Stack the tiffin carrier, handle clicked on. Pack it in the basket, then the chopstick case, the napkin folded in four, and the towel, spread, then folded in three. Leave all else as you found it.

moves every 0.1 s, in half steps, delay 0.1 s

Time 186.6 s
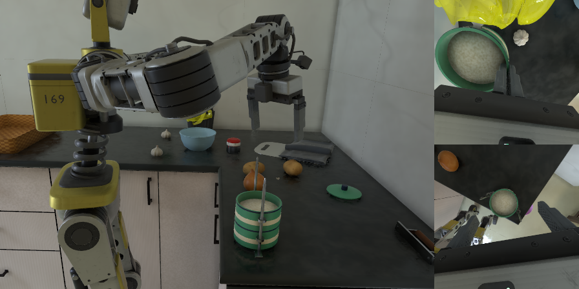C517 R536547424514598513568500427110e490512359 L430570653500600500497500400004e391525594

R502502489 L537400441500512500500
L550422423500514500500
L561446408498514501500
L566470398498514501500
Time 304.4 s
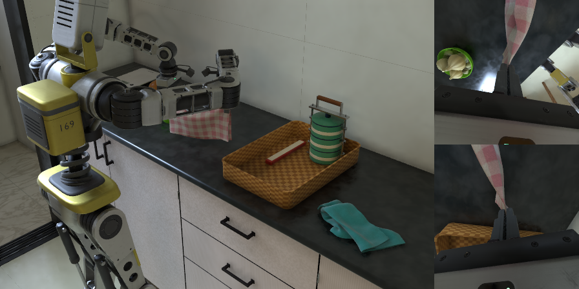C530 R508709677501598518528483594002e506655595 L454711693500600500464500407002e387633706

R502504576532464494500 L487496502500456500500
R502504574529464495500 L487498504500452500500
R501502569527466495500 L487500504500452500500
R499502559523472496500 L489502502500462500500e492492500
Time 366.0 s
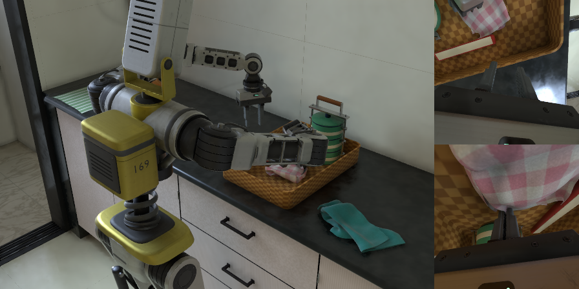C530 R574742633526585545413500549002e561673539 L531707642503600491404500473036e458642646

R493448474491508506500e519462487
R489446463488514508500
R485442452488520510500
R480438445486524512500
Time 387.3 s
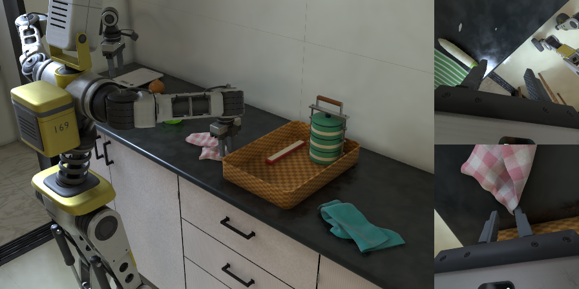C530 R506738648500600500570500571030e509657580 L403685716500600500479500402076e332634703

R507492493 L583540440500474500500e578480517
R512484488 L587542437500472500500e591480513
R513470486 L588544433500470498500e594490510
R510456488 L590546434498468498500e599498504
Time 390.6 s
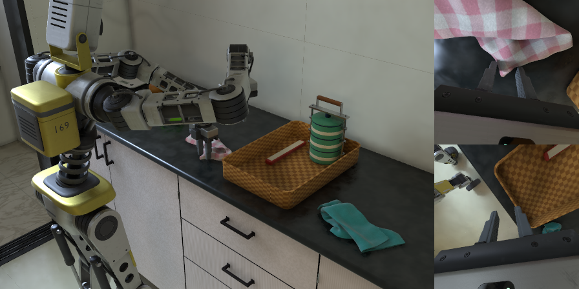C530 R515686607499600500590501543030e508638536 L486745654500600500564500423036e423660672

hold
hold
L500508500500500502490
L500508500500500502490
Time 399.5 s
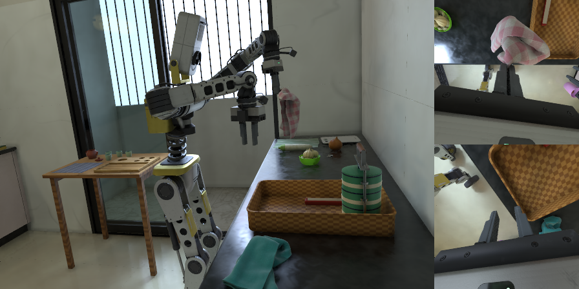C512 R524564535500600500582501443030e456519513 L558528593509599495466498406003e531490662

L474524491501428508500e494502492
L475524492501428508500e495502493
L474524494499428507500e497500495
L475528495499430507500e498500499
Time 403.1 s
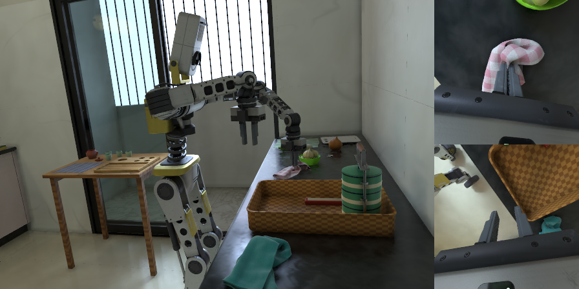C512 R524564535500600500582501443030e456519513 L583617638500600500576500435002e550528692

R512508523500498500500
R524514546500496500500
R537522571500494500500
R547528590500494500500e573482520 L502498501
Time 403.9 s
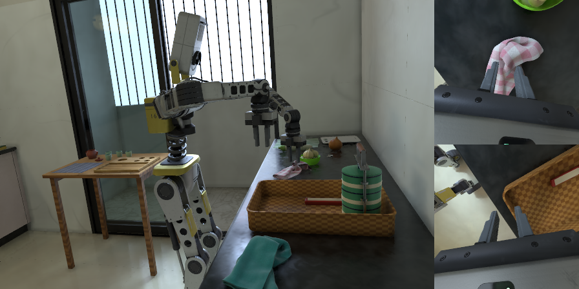C512 R540575566499600500586501449030e483516523 L582611637500600500576500435030e550524694

R554558593501498498500e587512558 L506444500500516500500
R554564591 L511440499500534500500
R555566586 L514454499500552500500
R554566585 L520470498500564500500e501494493
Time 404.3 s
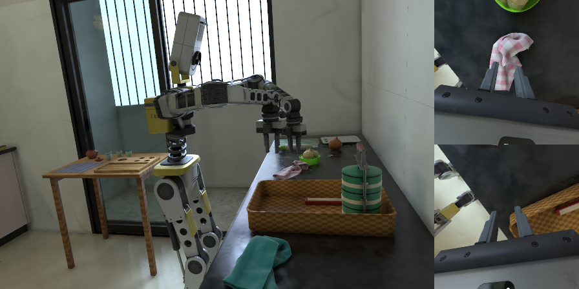C512 R551587584499600500586501450030e498519533 L584600637501600500563499423030e550520696

R554562582 L523484498502568501500e499502492
R549556575 L521488497502570501500e499506492
R537544558 L518492497500570500500e502506488
R524530536 L518492497500570500500
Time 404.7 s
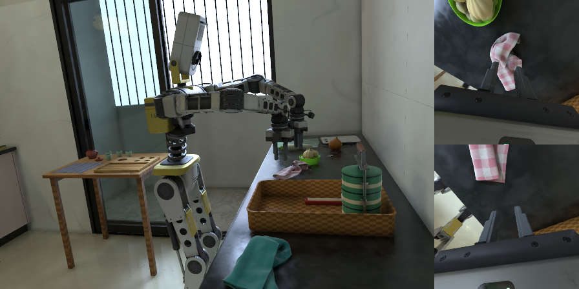C512 R562601603499600501586501450030e514528552 L589596637500600500510500401030e550520694

R514516517 L518494497500570500500
L517498499500572500500
L515500497500572500500
L514500496500570500500
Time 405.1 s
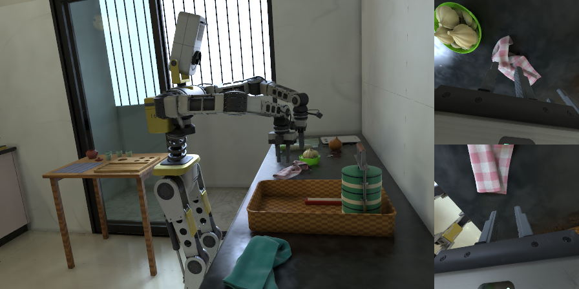C512 R564603605499600501586501450030e515530555 L592595636500600500464500407030e550522692

L511502496500570500500e500506487
L511506496500570500500e498506490
L513506498500570497500e502508488
L510508498501570498500e499510492
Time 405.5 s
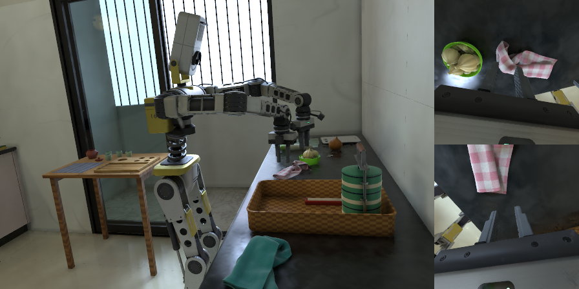C512 R564603605500600501586501450030e515530555 L595596636500600500422500438030e550524690

L508508496500570500500e499512492
L507510495500570500500e499512492
L508510496500572500500e500512487
L508510496500570500500e498510490
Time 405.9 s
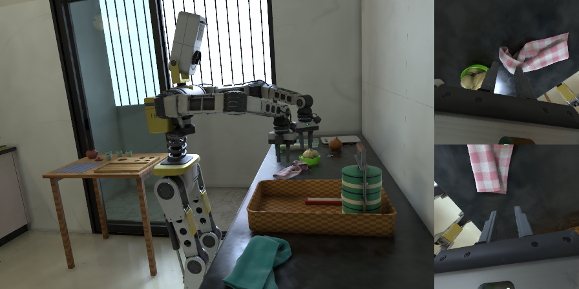C512 R564603605500600501586501450030e515530555 L597598635500600500401500486030e550527688

L505512497500566500500
L505510497500560500500
L504508498500546500500
L501506498500530500500
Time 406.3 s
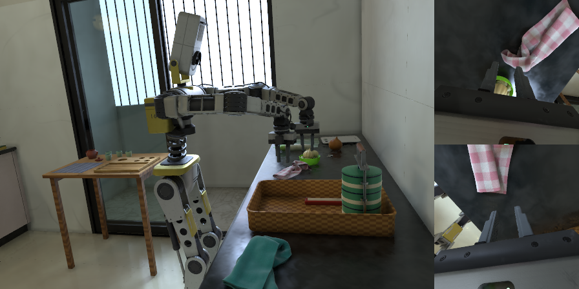C512 R564603605500600501586501450030e515530555 L598600634500600500407500536030e550530685

L501504498500514500500
hold
hold
hold
R503518515500500500496
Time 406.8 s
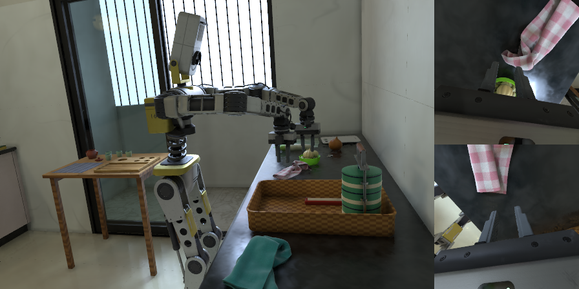C512 R564603605500600501586501450030e515530555 L598601634499600500409499542030e550531685

R507534529500502500500
R509544539500504500500
R509546539498504499500
R507542529498504499500
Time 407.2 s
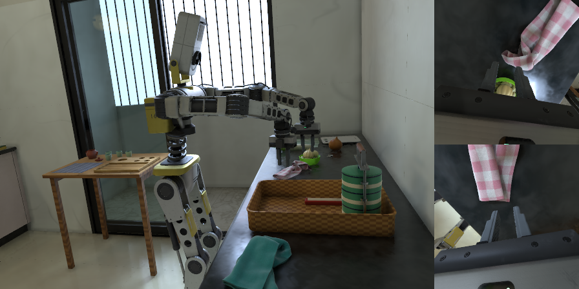C512 R565609610499600501586501448026e517534560 L598601634500600500409500542030e550531685

R504534517
R502530507e501512511
R500532503e499512507
R499530502e501514508
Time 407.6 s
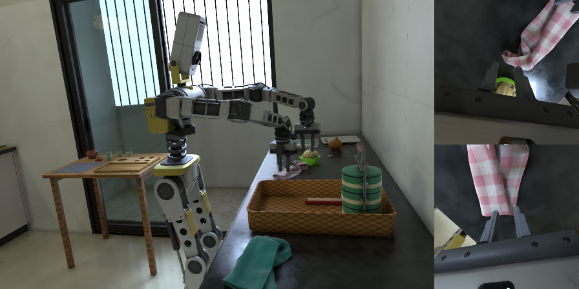C512 R566617615500600500585500447026e518539566 L598601634500600500409500542030e550531685

R500528500
R501518498
R500506500
hold
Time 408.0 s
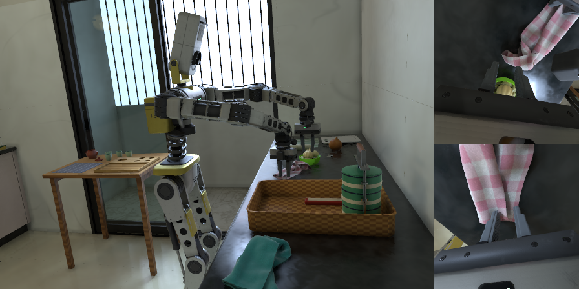C512 R566623615500600500585500447026e518542567 L598601634500600500409500542030e550531685

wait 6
R500500500500500500474
hold
hold
hold
hold
hold
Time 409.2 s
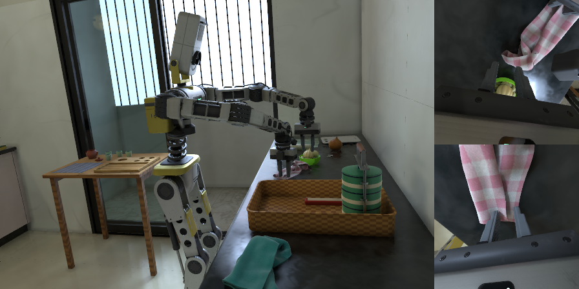C512 R566623615500600500585500447014e518541567 L598601634500600500409500542030e550531685

hold
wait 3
R498482499 L494500495500508500500
R498466496 L489500488498514499500
R489460485500498500500 L483498483500518497500
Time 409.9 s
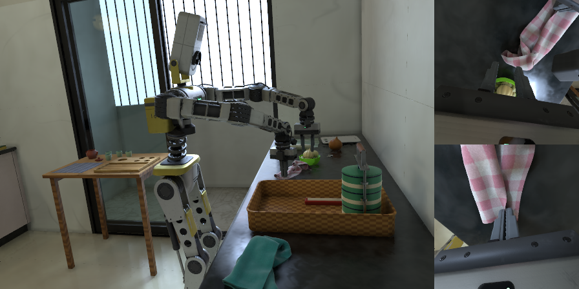C512 R566621615500600500585500447002e518541567 L598601634499600500410499544030e550531685

R479466475 L478500479501524498500
R471468463502496501500 L472502474500530500500
R465472455502494501500 L471502470500532500500e499492492
R466480447500492500500e474476441 L469502468500532500500
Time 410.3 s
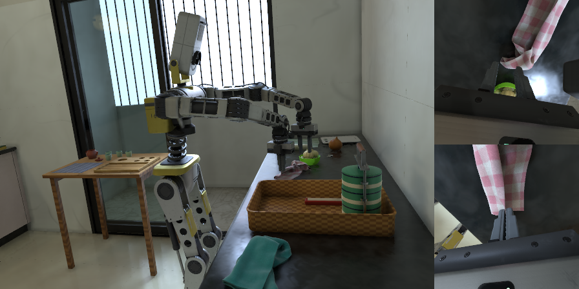C512 R562613610500600500586500449002e516536558 L593601629501600500419501559030e550530685

R467490443499492502500e473480448 L469502466500532500500
R468498442499492502500e469488447 L473504470500528500500
R470504443500492500500e466492447 L477506475500524500500
R475506450502492501500 L481506482502518501500
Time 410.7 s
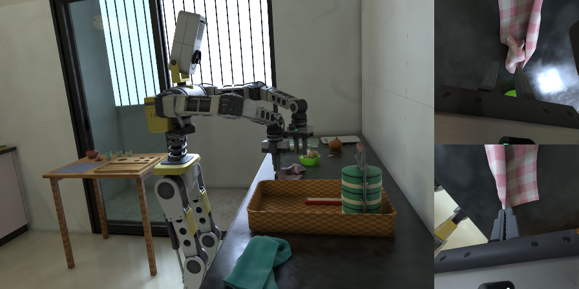C512 R555610598500600500589500454002e510531546 L587601622501600500435501576030e549529682

R480502459500494503500 L488498487500512500500
R488502477 L494500492500506500500
R496502492
hold
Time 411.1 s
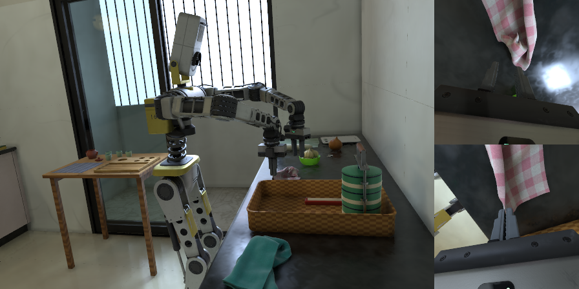C512 R550611589499600501591501457002e504531539 L584602619501600500443500582030e549530680

hold
Re502492501 L497506519500502500500e501490517
L496512539499504502500e506492539
L496516554499506502500
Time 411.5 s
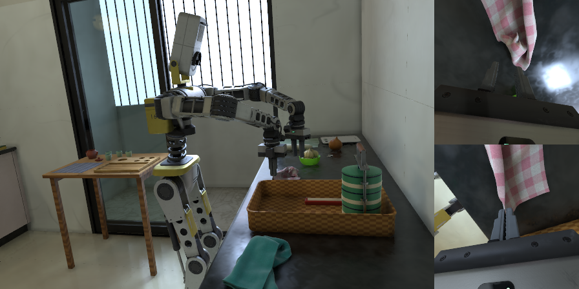C512 R550611589499600501590501457002e505531539 L584602620501600500444500583030e549529681

L492520559499508502500
L493516552500508500500
L495512540
L498506521502502501500
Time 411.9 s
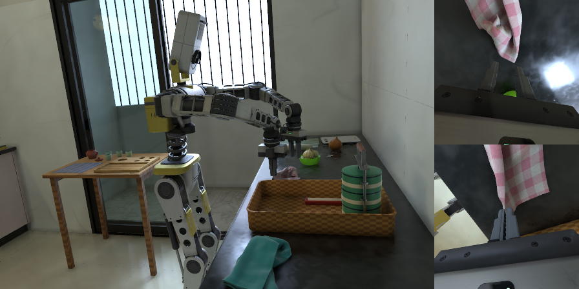C512 R550612589499600500590501457002e505530539 L582606632500600499448501586030e550529693

hold
hold
L500500500
hold
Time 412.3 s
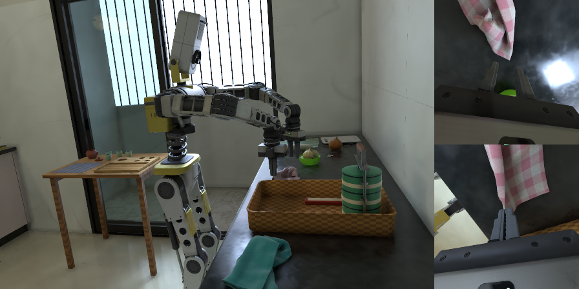C512 R550612589499600501590501457002e505530539 L582607635500600500449500586030e550529695

L498512499500498500503
L497532497500492500500
L495544496500488500496
L495544496500490500500
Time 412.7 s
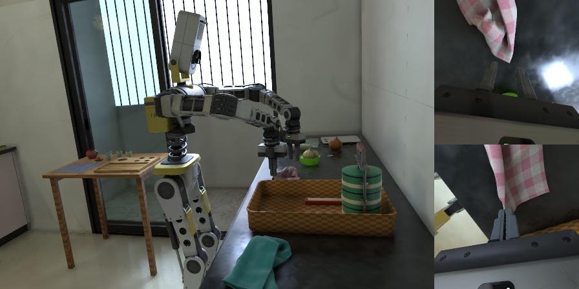C512 R550611589499600500590501457002e505530539 L582611634500600500446500584030e550531695

L495540496498494499500e500518487
L498536499498496499500
L500530500500498500500
L500530500
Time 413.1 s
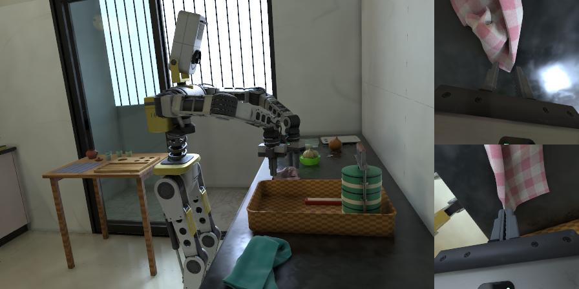C512 R550612589499600500590501457002e505530539 L581620634500600500442500581028e550536693

L500524500
hold
hold
L500500500
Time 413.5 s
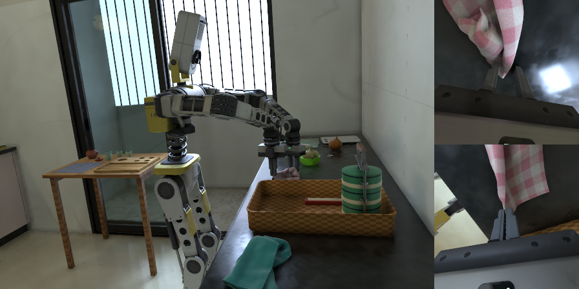C512 R550611589499600500590501457002e505530539 L581624634500600500442500581028e549539691

hold
L500500500500500500472
hold
hold
hold
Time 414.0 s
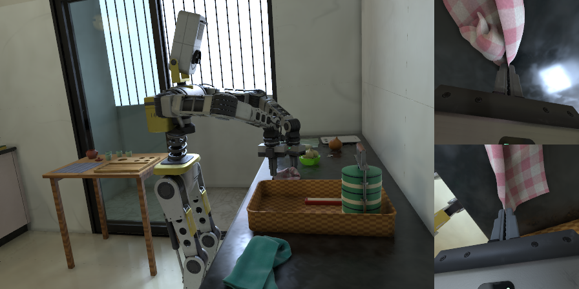C512 R550611589499600500590501457002e505530539 L581623634500600500442500581002e549539691

hold
hold
R503486500500496500500 L500484500
R504472498500494500500 L498466499501498498500
R504466498500494500500 L494456500501492498500
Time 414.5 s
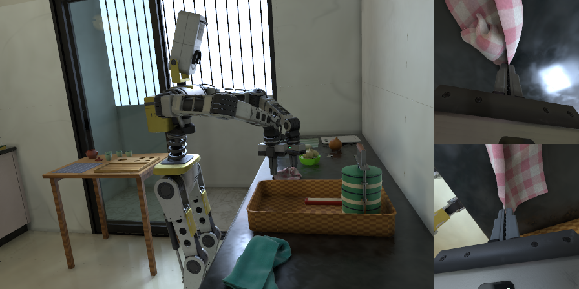C512 R551609589499600501591501459002e505530539 L581621634500600500442500581002e549538692

R505468497500494500500 L490454502500484500500
R508464496500494500500 L486446504500474500500e502458520
R508460496500494500500 L482438506500466500500
R507458495500494500500 L479436506500462500500
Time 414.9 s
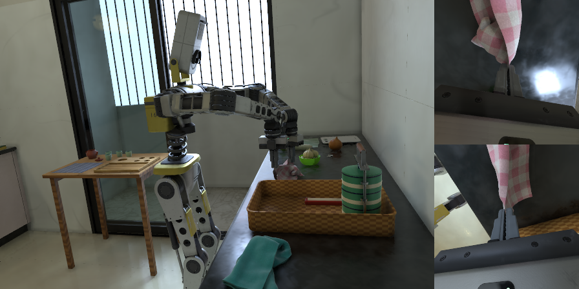C512 R552601588500600501593500464002e504525538 L578608635501600500428501569002e550528697

R507460495500494500500 L478438507499462502500
R510460495500492500500 L479440509499464502500
R510460495500494500500 L481442510502466501500
R508462496500494500500 L482444511502468501500e494462516
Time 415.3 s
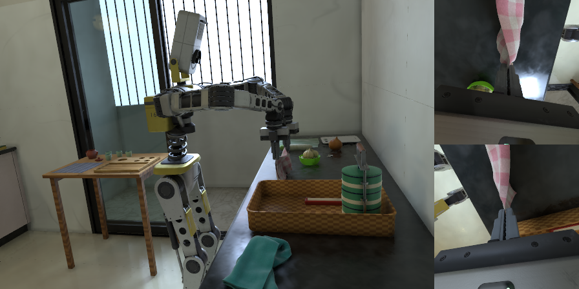C512 R554593587500600501595500468002e503522538 L574597636501600500413501549002e550523701

R510462498500492500500 L484446510500470500500e493462518
R510462498500492500500 L485452511500474500500e493470518
R508466499500492500500 L487460510500478500500
R504480498 L492476506500486500500
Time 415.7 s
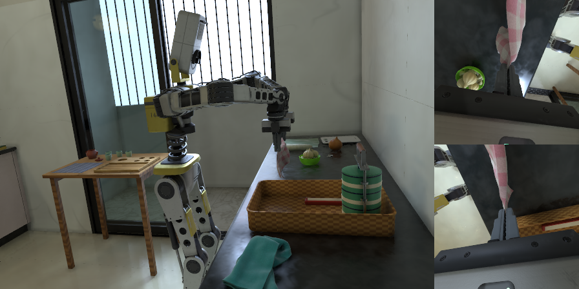C512 R556584587500600501596500473002e503519538 L570585639501600500405501530002e548515705

R501494498
R500500500
hold
hold
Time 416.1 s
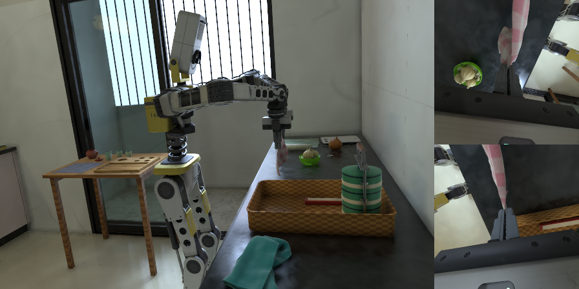C512 R556583586500600501597500474002e503518538 L570583639501600500403501526002e548513706

hold
hold
hold
hold
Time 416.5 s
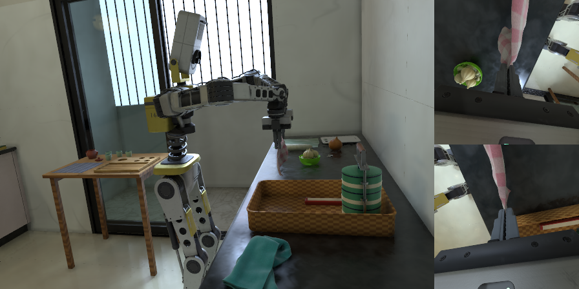C512 R556583586500600501597500474002e503518538 L570583639501600500403501526002e548513706

hold
hold
hold
hold
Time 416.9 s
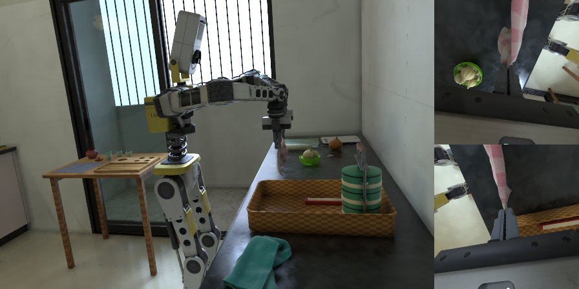C512 R556583586500600501597500474002e503518538 L570583639501600500403501526002e548513706

hold
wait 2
R507502495500510500500e503492505 L524502487497510497500
R515506492500520500500e505494507 L550506472494520492500
R520508488500528500500 L568510463490526487500
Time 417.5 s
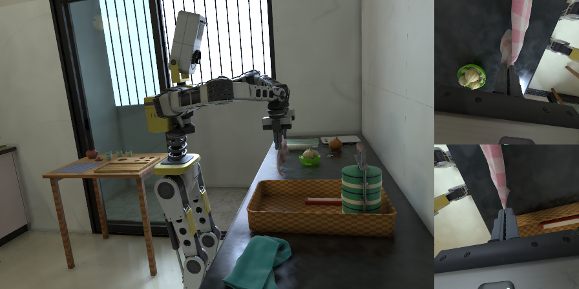C512 R557583586500600501595500469002e503517538 L573584637502600498405503531002e548514705

R522510487500532500500 L576508460489530482500
R523508485500534500500 L577508458489532482500
R523508485500532500500 L577508455489534482500e505520460
R522510487500532500500 L579508454489534482500e503520456
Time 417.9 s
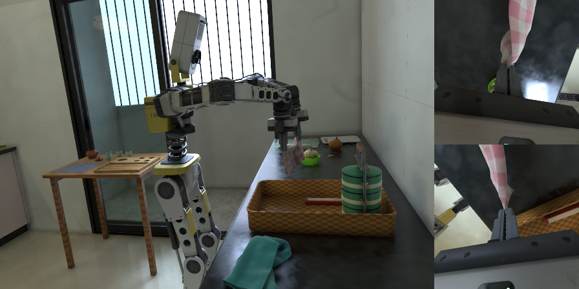C512 R562585583500600501585501447002e504518540 L589586628512599489415516551002e550519698

R520510488500532500500 L579508457489532482500
R519514490498532499500 L577510458490532484500
R514520496498530499500 L567514465493530486500
R498530512500520500500 L532530490503520497500
